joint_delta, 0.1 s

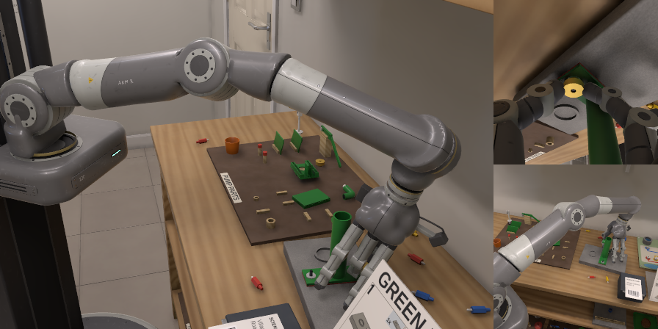R joints -8 71 -27 38 -8 111 62, 745 21 60, -28 8 -96, -29 -96 0, 19, tips 0 -25 175, 30 106 171, 0 18 176, -30 106 171. Torso joints 740. Camera 818 -793 675, -31 83 -46, 94 35 0

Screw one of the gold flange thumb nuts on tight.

R500500500500500500500502t500500500i500505497m500501500r500504497
